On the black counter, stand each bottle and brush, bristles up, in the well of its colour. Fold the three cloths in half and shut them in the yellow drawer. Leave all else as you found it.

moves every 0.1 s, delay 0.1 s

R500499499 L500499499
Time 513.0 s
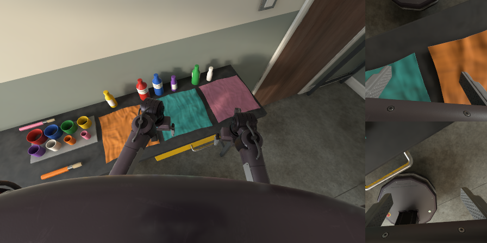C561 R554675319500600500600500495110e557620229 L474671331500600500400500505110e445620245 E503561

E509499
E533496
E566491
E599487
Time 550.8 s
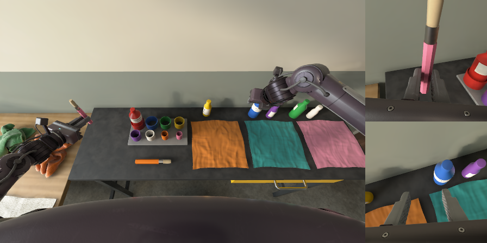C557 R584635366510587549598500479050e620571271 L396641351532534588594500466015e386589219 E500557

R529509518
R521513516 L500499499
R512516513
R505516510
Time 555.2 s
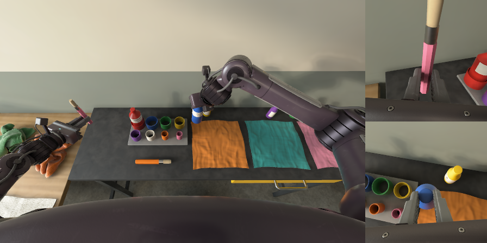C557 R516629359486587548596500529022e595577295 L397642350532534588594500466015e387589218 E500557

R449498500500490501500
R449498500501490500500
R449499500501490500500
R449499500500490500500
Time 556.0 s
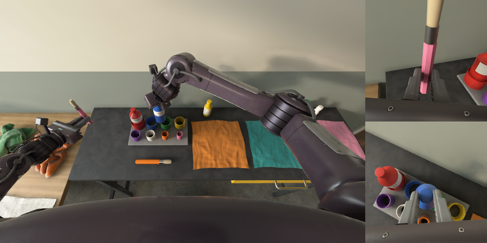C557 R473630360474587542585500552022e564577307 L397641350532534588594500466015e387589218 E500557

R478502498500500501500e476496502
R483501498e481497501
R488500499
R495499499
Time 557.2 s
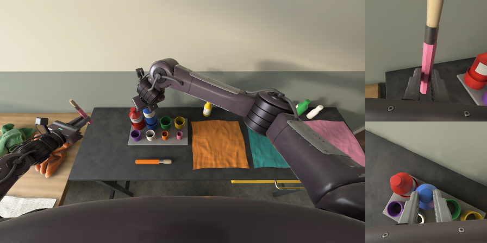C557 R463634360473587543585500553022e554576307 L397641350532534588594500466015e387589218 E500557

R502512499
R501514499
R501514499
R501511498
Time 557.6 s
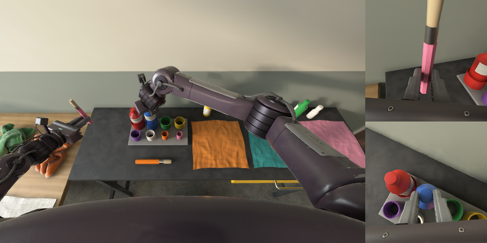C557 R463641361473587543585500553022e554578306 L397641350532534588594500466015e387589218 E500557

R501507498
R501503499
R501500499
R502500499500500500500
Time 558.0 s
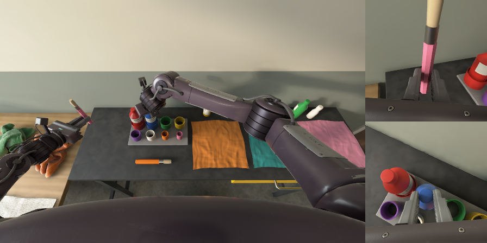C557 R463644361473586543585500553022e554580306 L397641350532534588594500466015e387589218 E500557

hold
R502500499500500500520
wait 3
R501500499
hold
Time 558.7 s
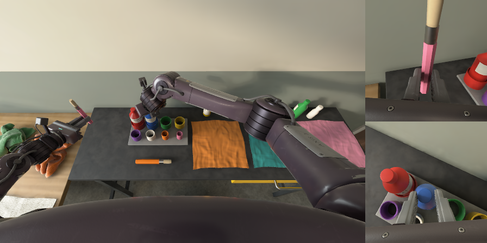C557 R463644361473586543585500553034e554580306 L397641350532534588594500466015e387589218 E500557

hold
hold
R502492497
R504484495500500500508
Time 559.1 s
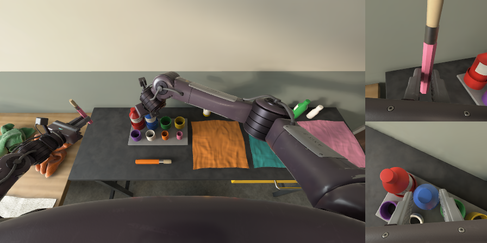C557 R463644360473586543585500553042e554580306 L397641350532534588594500466015e387589218 E500557

R509477493
R516474492500501500500
R532480494500505500500e521497501
R547489498501510500500e532500498
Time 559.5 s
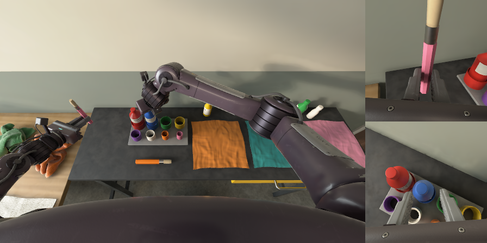C557 R468634358474586543586500551050e558579306 L397641350532534588594500465015e387589218 E500557

R555496500501511500500e536503494
R557500501501511500500e537503492
R557500502501512500500
R556500501500512500500
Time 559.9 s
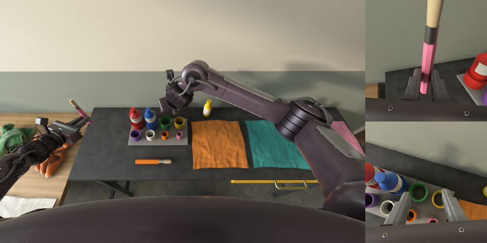C557 R491632358482586548593500536050e574579304 L397641350532534588594500466015e387589218 E500557

R556500500500511500500
R556500501501511499500
R557500501501511499500
R557500501501511500500e534493481
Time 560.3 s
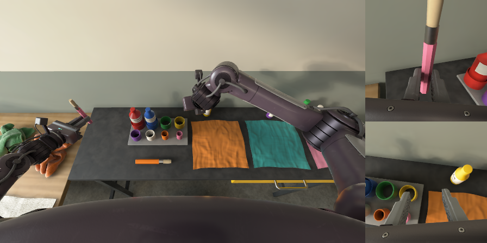C557 R513632359489585551598499522050e590580297 L397641350532534588594500466015e387589218 E500557

R557501501501511500500e533491480
R556500501501512500500e529491480
R556500501501512500500
R556500501501511500500
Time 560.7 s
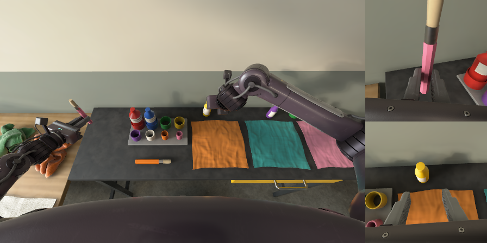C557 R540633360500584554600499502050e605577288 L397641350532534588594500466015e386589218 E500557

R556499500501511500500
R557500500501511500500
R557500501501511500500
R557500500501511500500
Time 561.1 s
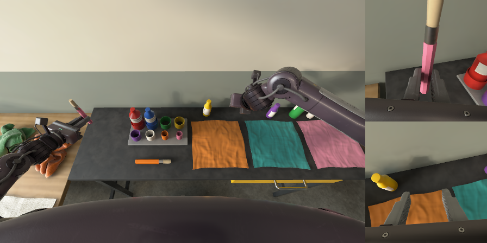C557 R565633361509584554599499485050e616573277 L396641350532534588594500466015e386589219 E500557

R556500500501511500500e516484480
R556500500501511500500
R556499501501512500500
R556500500501512500500
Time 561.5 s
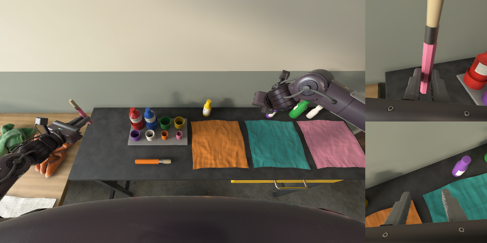C557 R589633361518583553595499469050e624566267 L396641351532534588594500466015e386589219 E500557

R556500500501511500500
R556500500501511500500
R556500500501511500500
R555501501501511499500
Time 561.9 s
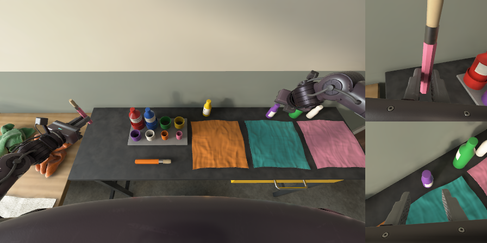C557 R614633362527582550588500453050e627562260 L396641351532534588594500466015e386589219 E500557

R551504505501509499500
R547506509500506500500
R543508513500503500500
R539511516501501500497e494506514
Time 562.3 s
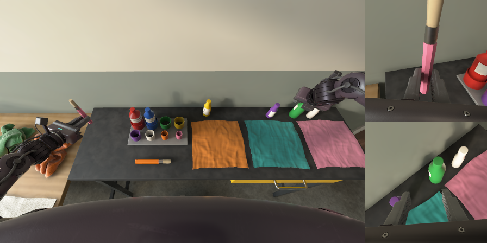C557 R636636365533582547582500443050e628561259 L396641351532534588594500466015e386589219 E500557

R532514517
R524515516500500500494
R515516512
R509515510501500499496
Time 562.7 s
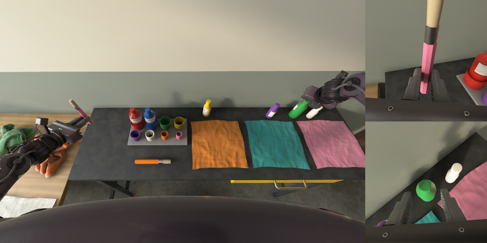C557 R649643372533582546582500442044e624565265 L396641351532535588594500466015e386589219 E500557

R505513507
R503509504
R501503501500500500500
hold
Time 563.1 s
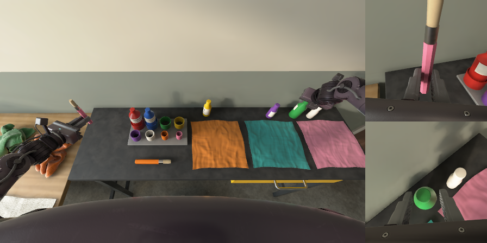C557 R652648375533582547582500442042e621569270 L396641350532534588594500466015e386589218 E500557

hold
R500499499500500500494
hold
hold
hold
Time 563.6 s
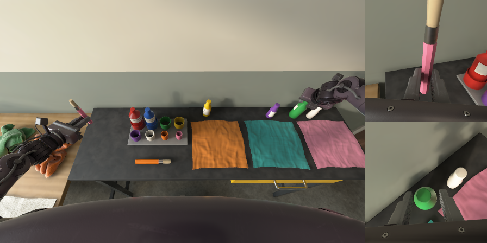C557 R652648376533582547582500442037e621569270 L396641350532534588594500466015e386589219 E500557

R499499499500500500494
hold
R500499499500500500494
hold
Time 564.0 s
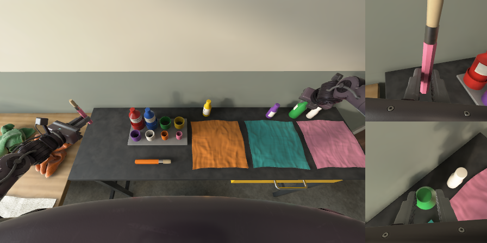C557 R651648376533582547582500442025e621569271 L396641350532534588594500466015e386589219 E500557

R500499499500500500494
hold
R499499498501500500494
hold
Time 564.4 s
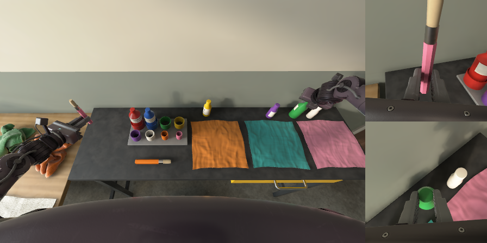C557 R651648376533582547582500442022e621569271 L396641350532534588594500466015e386589219 E500557

R500499499500500500494
R500499499
hold
hold
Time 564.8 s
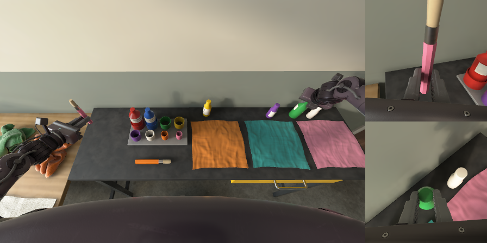C557 R651648376533582547582500442022e621569270 L396641350532534588594500466015e386589219 E500557

hold
hold
R499499499
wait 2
R499492497
R499484496
R497475493
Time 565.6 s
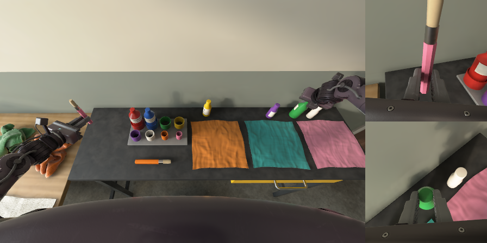C557 R651646375533582547582500442022e621568270 L396641350532535588594500466015e386589218 E500557

R491471488500498500500
R479473480500492500500
R465479474500487500500
R454485474500485500500
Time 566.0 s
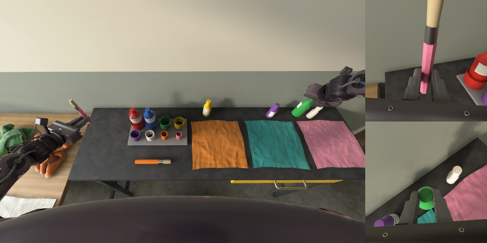C557 R644636369529582549586500449022e626563262 L396641350532534588594500465015e386589218 E500557

R449490478500485500500
R446494485500488500500
R445497491500490500500
R444499495500491501500
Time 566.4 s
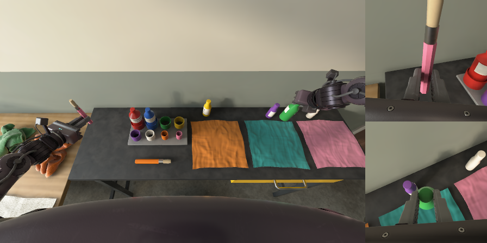C557 R622632361520582554594499467022e630557253 L396641351532534588594500466015e386589219 E500557

R444499497501491501500e497506509
R444499497501491500500e495507514
R444498497500491500500
R444498497500491500500
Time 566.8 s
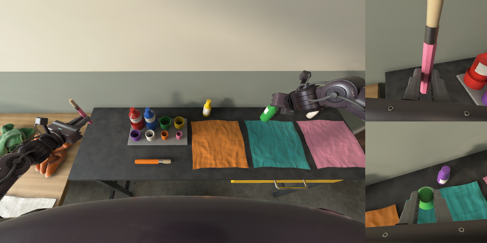C557 R598632360512582556598500480022e629558256 L396641351532534588594500466015e386589219 E500557

R445499497500492500500
R445500497500492501500
R445499497500492501500
R445499497500492500500
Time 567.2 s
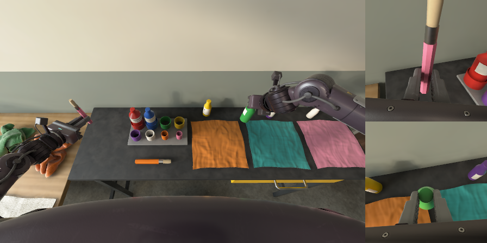C557 R574632359504582557600500492022e625565264 L396641351532534588594500466015e386589219 E500557

R444498497500491500500
R445499497500491500500e479514528
R446499497501492500500e476513528
R446499498501492500500e473514528
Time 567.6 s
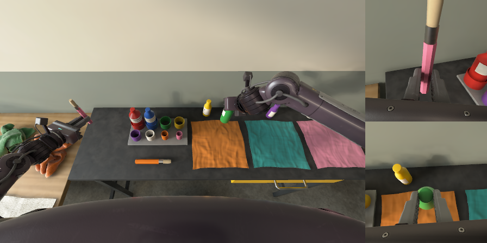C557 R549632358497582557600500506022e617572276 L396641350532534588594500466015e386589219 E500557

R445499498500491500500e470513528
R445498500500489501500e469511526
R445499501500487501500e469509523
R445499501500486500500e468507522
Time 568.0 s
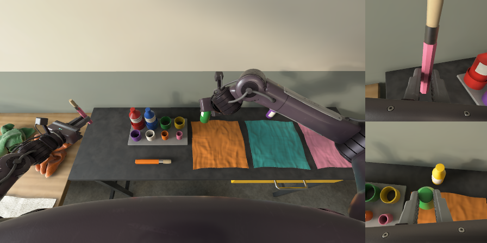C557 R525631359488582556598500520022e605578288 L397641350532534588594500466015e387589218 E500557

R445498502500486500500e466504522
R446499502500486501500e466503520
R448499502501487501500e466502517
R456500500501491500500e468501514
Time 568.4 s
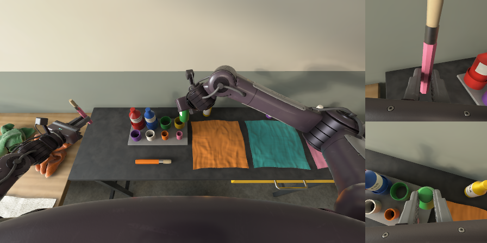C557 R500632360477582552591500541022e590580297 L397641350532534588594500466015e387589218 E500557

R465500499500495500500e472501511
R471502499e475502509
R475502499e477502507
R482501499e481501505
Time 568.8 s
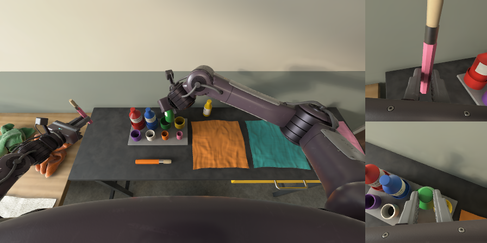C557 R485633361473582551588500547022e578581302 L397641350532534588594500466015e387589218 E500557

R488501498e487500503
R495500498
R500499499
hold
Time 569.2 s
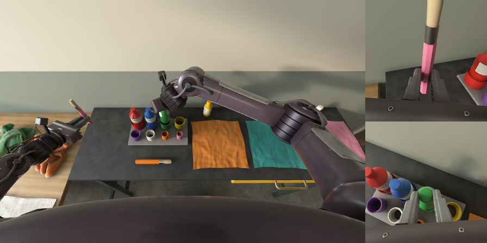C557 R480633360473582551588500547022e573581303 L397641350532534588594500466015e387589218 E500557

hold
hold
hold
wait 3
R502502499
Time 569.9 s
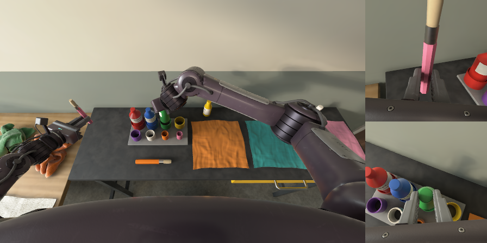C557 R480633361473582551588500547022e572581303 L397641350532534588594500466015e387589218 E500557

R503505499
R503508498
R502509498
R501511499
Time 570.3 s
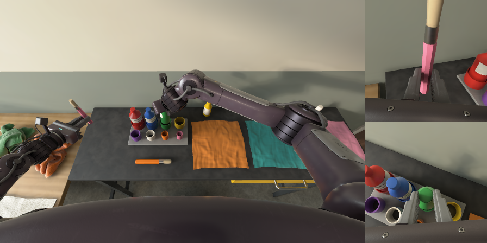C557 R480636361473582551588500547022e573582303 L397641350532534588594500466015e387589218 E500557

R501512499
R501513499
R502514499
R502512498
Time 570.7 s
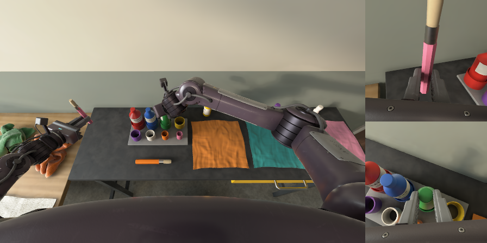C557 R480642361473582551588500547022e573584302 L397641350532534588594500466015e387589218 E500557

R501508498
hold
hold
hold
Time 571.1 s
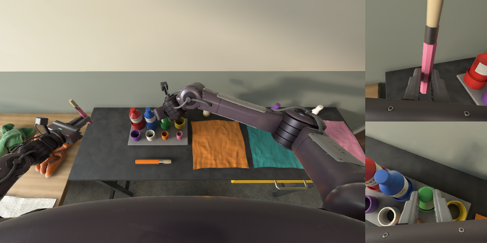C557 R480646361473582551588500547022e574585301 L397641350532534588594500466015e387589218 E500557

R501499499500500500520
hold
hold
hold
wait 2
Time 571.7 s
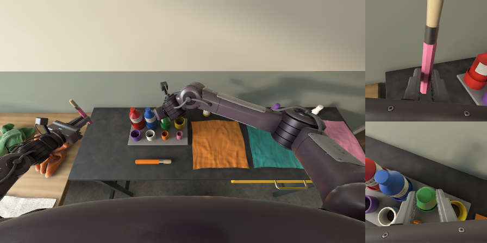C557 R480646361473582550588500547038e573585301 L397641350532534588594500466015e387589218 E500557

hold
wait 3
R502493497501500500503
R504486494501500500507
R507478492e506494502
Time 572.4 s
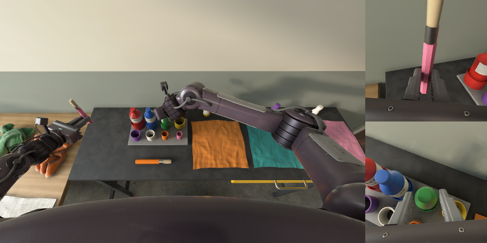C557 R481645360473582551588500547042e574585301 L397641350532534588594500466015e387589218 E500557

R513475492499501500508
R528480497498506500500
R542488502497511499500
R550494505496513499500
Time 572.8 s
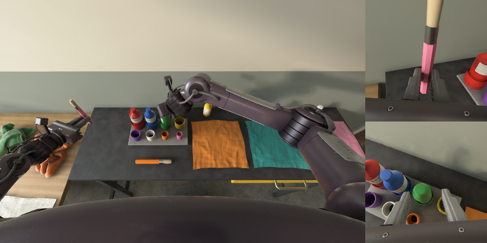C557 R487636358475582551590500543050e579583301 L397641350532534588594500466015e387589218 E500557

R552497507496514499500e521496494
R553500509497514498500e520493495
R551503512497513498500
R545507514498508499500
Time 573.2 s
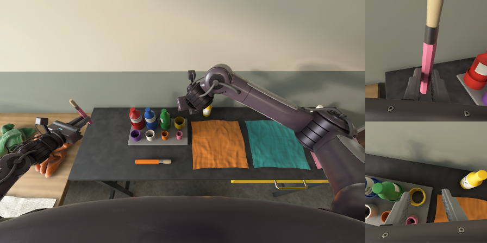C557 R506634361485585550596501527050e588582298 L397641350532534588594500466015e387589218 E500557

R540510516499503500500
R536513519
R532516520500500500497
R524518518
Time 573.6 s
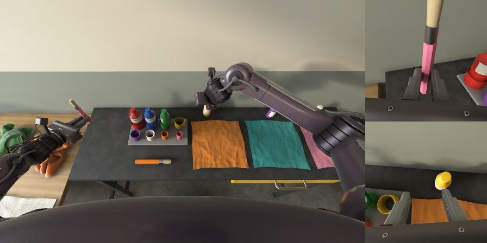C557 R527639369491587549599500517050e596580293 L397641350532534588594500466015e387589218 E500557

R516518516500500500494
R507518513
R501516510
R500513506
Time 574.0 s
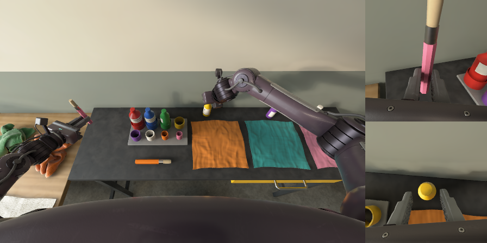C557 R534647377492587549599500517044e597581292 L396641350532534588594500466015e386589218 E500557

R500509504
hold
R501500499501500500497
R501499498501500500497
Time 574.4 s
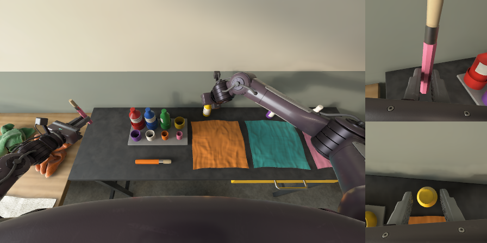C557 R534652379492587549599500517044e595582292 L397641350532534588594500466015e387589218 E500557

hold
R501499499
R501499499500500500494
hold
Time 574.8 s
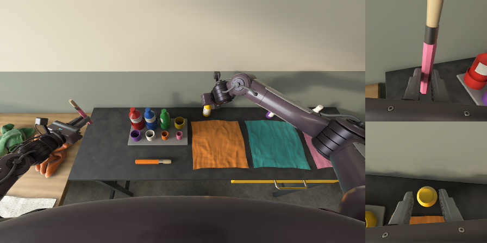C557 R534652379492586550599500517041e596582292 L397641350532534588594500466015e387589218 E500557

R501499499500500500494
hold
R501499499500500501494
hold
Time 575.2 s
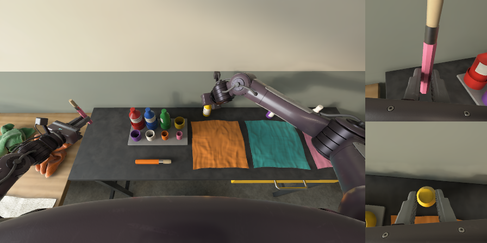C557 R534652379492587549599500517029e596582292 L397641350532534588594500466015e387589218 E500557

R501500499500500500494
hold
R501500499500500500494
hold
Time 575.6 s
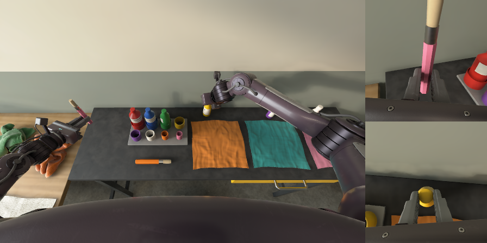C557 R534652379491587549599500517022e596582292 L397641350532534588594500466015e387589218 E500557

hold
R501493498e500495503
R500485496
R498475493
R494471489500499500500
